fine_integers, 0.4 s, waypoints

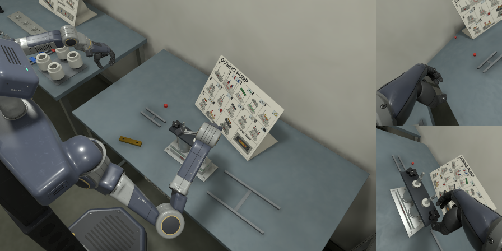R 507 -321 1076, 0 0 -100, 85 53 0, 42, tips 15 19 124, 23 75 125, 6 75 125, -10 40 66, -21 39 59. L 521 302 1108, 0 0 -100, -98 19 0, 32, tips 15 -23 124, 23 -70 125, 6 -71 125, -10 -40 66, -21 -39 59. Base. Camera -73 -745 2123, 45 40 -79, 66 -75 0
50743,-32107,107568,15188,27447,-17,4163,1514,1869,12434,2345,7516,12524,635,7547,12532,-985,4000,6566,-2122,3895,5931,52067,30178,110798,-20034,24171,21,3227,1481,-2319,12449,2341,-7025,12498,629,-7066,12496,-957,-4036,6567,-2108,-3875,5929,0,0,0

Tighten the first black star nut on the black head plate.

50349,-32393,105940,14820,27656,-27,4198,1548,1923,12398,2312,7472,12524,646,7525,12551,-987,4002,6576,-2114,3896,5947,52034,30164,110812,-20036,24172,25,3260,1536,-2276,12375,2338,-7032,12496,626,-7074,12493,-961,-4053,6560,-2086,-3866,5929,-7,3,0
